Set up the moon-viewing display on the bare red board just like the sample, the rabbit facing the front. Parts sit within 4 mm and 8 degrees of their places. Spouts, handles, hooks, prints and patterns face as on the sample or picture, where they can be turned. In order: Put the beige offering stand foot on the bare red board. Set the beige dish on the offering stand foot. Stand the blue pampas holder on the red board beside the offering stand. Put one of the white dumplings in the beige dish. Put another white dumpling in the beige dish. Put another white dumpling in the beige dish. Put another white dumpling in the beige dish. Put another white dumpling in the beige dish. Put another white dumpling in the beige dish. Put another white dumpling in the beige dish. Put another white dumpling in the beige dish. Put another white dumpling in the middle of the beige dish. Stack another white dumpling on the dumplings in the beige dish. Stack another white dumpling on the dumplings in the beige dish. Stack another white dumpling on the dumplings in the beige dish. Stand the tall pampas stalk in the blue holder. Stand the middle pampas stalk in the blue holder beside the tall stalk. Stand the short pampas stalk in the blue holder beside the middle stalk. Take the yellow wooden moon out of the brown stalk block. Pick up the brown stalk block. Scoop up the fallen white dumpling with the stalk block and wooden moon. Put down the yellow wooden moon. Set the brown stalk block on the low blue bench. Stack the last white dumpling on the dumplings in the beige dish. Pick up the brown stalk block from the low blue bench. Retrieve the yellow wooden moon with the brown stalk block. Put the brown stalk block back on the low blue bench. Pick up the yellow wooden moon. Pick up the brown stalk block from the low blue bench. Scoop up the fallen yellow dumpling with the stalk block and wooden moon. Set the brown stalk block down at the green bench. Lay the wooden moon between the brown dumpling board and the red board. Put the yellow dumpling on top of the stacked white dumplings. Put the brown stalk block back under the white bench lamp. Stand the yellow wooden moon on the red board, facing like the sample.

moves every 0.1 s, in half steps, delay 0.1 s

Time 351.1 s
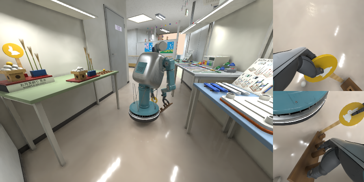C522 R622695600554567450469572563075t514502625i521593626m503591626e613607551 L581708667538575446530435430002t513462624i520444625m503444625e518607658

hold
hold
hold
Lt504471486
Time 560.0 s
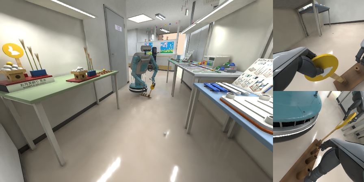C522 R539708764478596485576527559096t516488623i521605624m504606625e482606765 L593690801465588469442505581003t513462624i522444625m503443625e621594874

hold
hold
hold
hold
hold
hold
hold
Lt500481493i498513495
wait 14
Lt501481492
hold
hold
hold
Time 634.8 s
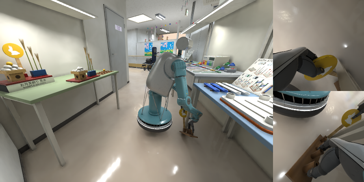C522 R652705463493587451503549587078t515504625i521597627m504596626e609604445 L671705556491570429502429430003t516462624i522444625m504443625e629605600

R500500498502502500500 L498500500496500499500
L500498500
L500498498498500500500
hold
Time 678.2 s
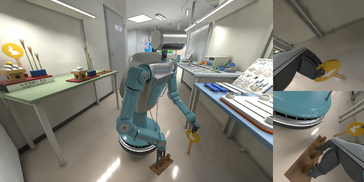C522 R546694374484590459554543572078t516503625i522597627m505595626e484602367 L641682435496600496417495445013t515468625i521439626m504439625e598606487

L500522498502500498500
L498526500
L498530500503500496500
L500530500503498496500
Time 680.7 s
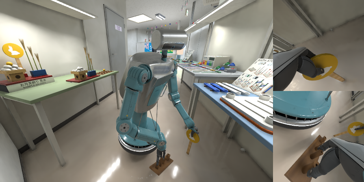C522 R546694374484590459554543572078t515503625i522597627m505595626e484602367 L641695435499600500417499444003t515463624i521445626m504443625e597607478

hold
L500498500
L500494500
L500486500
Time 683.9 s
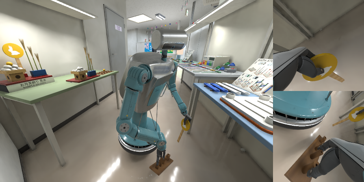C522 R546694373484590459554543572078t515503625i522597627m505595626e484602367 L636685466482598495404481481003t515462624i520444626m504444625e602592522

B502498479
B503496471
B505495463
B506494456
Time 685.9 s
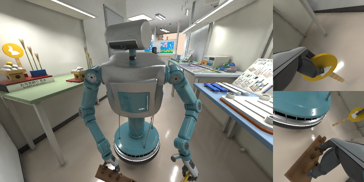C522 R451694358458590489591542498078t515503625i522597627m505595626e410602403 L578685340485598512428481567003t515462624i520444626m504444625e605592403

B507492444
B506493450
B505495457
B505496464
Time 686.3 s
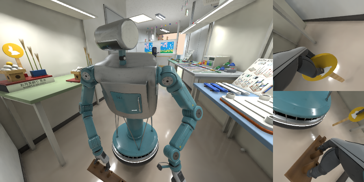C522 R434694365456590496589542483078t515503625i522597627m505595626e401602417 L557685326488598514440481578003t515462624i520444626m504444625e593592383

Li500515494m500506498 B504497472
B502497481
B501498489
B501500495
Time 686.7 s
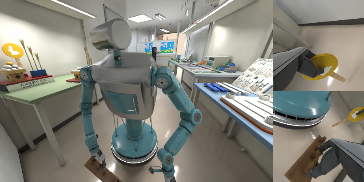C522 R427694369456590500587542477078t515503625i522597627m505595626e398602424 L546685321489598515446481582003t515462624i522445626m504443625e586592373

B501501494
B502502487
B503503477
B504504468
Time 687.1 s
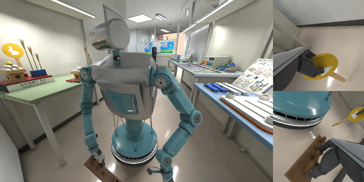C522 R426694370456590501587542474078t515503625i522597627m505595626e397602426 L543685319489598515449481584003t515462624i522445626m503443626e584592370

B505505460
B506507453
B507508446
B507508440
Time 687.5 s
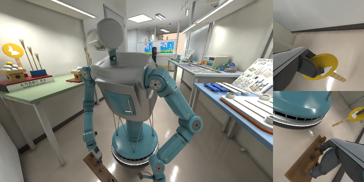C522 R419694377457590507583542463078t515503625i522597627m505595626e398602435 L529685310491598516460481590003t515462624i522445626m503443626e577592358

B508508435
B509509430
B510510426
B510510423
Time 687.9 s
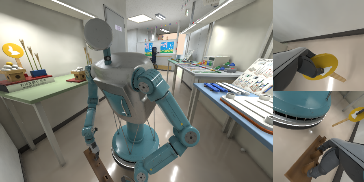C522 R411694389459590515573542447078t515503625i522597627m505595626e402602450 L505685301495598518479481596003t515462624i522445626m503443626e563592339

Lt504479492m501508497 B510510421
B511510419
B511510419
B511510419
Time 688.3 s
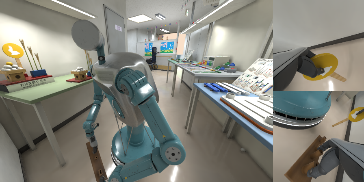C522 R404694405464590525558542430078t515503625i522597627m505595626e411602466 L474685297499598519503481598003t516463624i522445626m504444626e539592319

B510510421
B510510423
B509510427
B509509431
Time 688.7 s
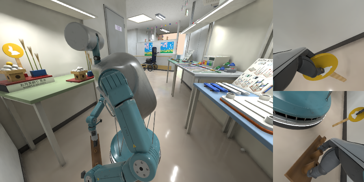C522 R402694422471590533540542419078t515503625i522597627m505595626e423602480 L444685301504598518527481595003t516463624i522445626m504444626e512592306

B508509436
B508508441
B507507447
B506506454
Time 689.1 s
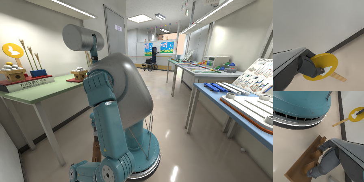C522 R403694436478590538523542412078t515503625i522597627m505595626e435602489 L421685308507598517544481588003t516463624i522445626m504444626e488592301

B504505462
B503504470
B503503478
B502502486
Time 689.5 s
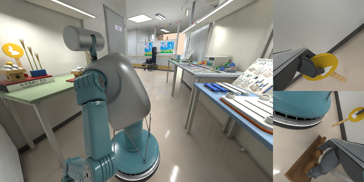C522 R405694443482590540514542410078t515503625i522597627m505595626e443602493 L409685315509598516554481582003t516463624i522445626m504444626e473592300

hold
hold
hold
hold
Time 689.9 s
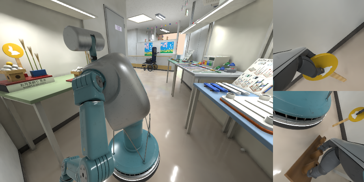C522 R405694444483590540512543410078t515503625i522597627m505595626e445602493 L407685316509598516555481581003t516463624i522445626m504444626e470592300

L500498500
R498488500e498490502 L498490500e515500517
R496472499e495476503 L496474499500500502500e531494537
R496458499498500502500e495460505 L498458500e538486546
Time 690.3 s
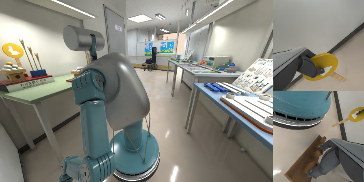C522 R405692444483590540512543410078t515503625i522597627m505595626e445601493 L407683316509598516555481581003t516463624i522445626m504444626e471592301

R498448500e496454507 L498448500t504479492m500508496e538478546
R498444500500500502500e498452508 L498446500e532476543
R500448500e499454504 L500450500e525474538
R500456500e500456500 L500458500e518472534
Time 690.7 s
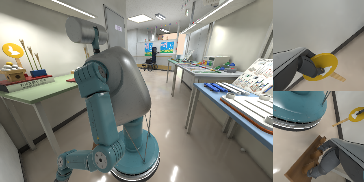C522 R404681444481590540512543410078t515503625i522597627m505595626e444592495 L406672316508598516555482581003t516463625i522445626m504444625e479588310

R502460500e500456498 L500460500e516472534
R502458498e500456498 L502458500e515472536
R504458501e500456498 L502460500e514472540
R504464499498500498500e499456496 L502466500e509474545
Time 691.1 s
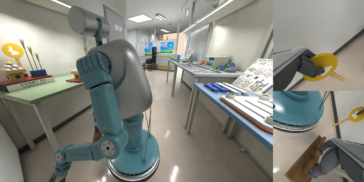C522 R405673444482590540512543410078t515503625i522597627m505595626e444583495 L406663316508598516555482581003t516463625i522445626m504444625e482582318

R504476499e498462491 L504478501e505480548
L504492501e502492541
Le502502523
R500500500
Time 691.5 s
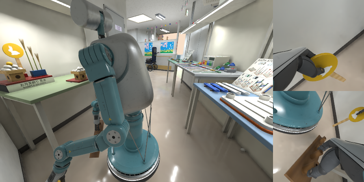C522 R406669444483590540512543410078t515503625i522597627m505596626e444575493 L407660316509598516555481581003t516463625i522445626m504444625e484578327

L498498500500500500500
L500498500
R500496500 L500496500
R498488500e498490502 L498488502e502494513
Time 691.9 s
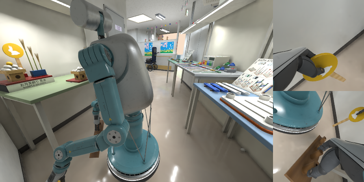C522 R405669444483590540512543410078t515503625i522597627m505596626e444576493 L407660316509598516555481581003t516463625i522445626m504444625e484578328

R496474499e498476500 L496476499e501484525
R496460499e500462498 L498462500e500472529
R500450498e502454500 L498452500e503464527
R500442498498500502500e503450505 L500442500500500502500e505462525
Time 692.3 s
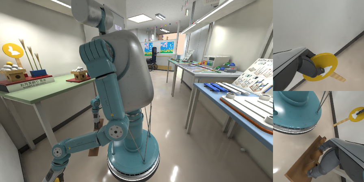C522 R405663444482590540512543410078t515503625i522597627m505596626e444571493 L407654316509598516555481581003t516463625i522445626m504444625e484575332

R500444500e503452505 L500444500e505462524
R500452502e504454499 L500452500e500462518
R500458500e503456495 L498458500e497462514
R500456498e503456495 L498458500e497462514
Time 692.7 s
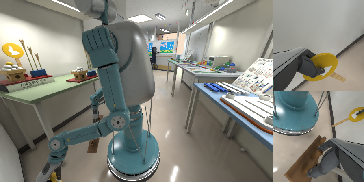C522 R405652445482590540512542410078t515503625i522597627m505596626e445561494 L406643316508598516555482581003t516463625i522445626m504444625e485567336

R500456500e503456496 L502458500e499460514
R502458500e503456495 L502458500e498460512
R502456498e503454495 L500458500e498460512
R502456498e503454495 L500458500e497460514
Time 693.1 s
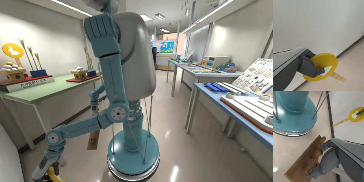C522 R405643444482590540512542410078t515503625i522597627m505596626e446552492 L406634316508598516555482581003t516463625i522445626m504444625e485558339

R500456500e503454495 L502458500e497458514
R502456500e503454495 L502456500500500498500e497458516
R502460500500500498500e504456493 L502462500e493458515
R502470500e501458486 L502472500e491458515
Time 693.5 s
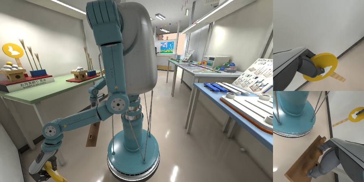C522 R405634444482590540512542410078t515503625i522597627m505596626e447542491 L407625316508598517555482581003t516463625i522445626m504444625e484549342

R502484500e500474488 Le491474515
R502494498498500500500e501492496
Re502502502 Lt502479492m501508496
hold
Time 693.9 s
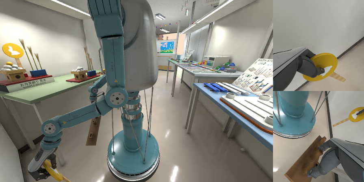C522 R406632444483590540512543410078t515503625i522597627m505596626e447536489 L407623316509598517555481581003t516463625i522445626m504444625e482544345

hold
hold
R500494500 L500494500
R498484500e502486502 L500484500e498488512
